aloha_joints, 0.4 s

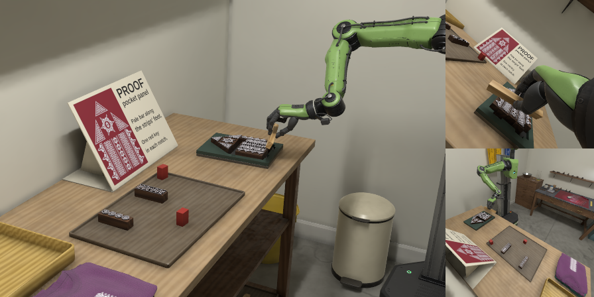R joints -42 82 105 -78 122, 343 -635 111, 10 -49 -87, 32 -81 49, 10, tips 15 35 124, 23 59 126, 6 59 125, -10 43 56. Torso joints 703. Base. Camera 2127 147 854, -81 -44 -39, -49 87 3
[-0.727, 1.439, 1.841, -1.358, 2.124, 0.10, 0.015, 0.035, 0.124, 0.023, 0.059, 0.126, 0.006, 0.059, 0.125, -0.010, 0.043, 0.056, 0.703, 0.000, 0.000, 0.000]

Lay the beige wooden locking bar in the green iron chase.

[-0.727, 1.345, 1.802, -1.351, 2.213, 0.00, 0.019, 0.064, 0.110, 0.020, 0.043, 0.119, 0.005, 0.044, 0.117, -0.010, 0.043, 0.056, 0.703, 0.000, 0.000, 0.000]
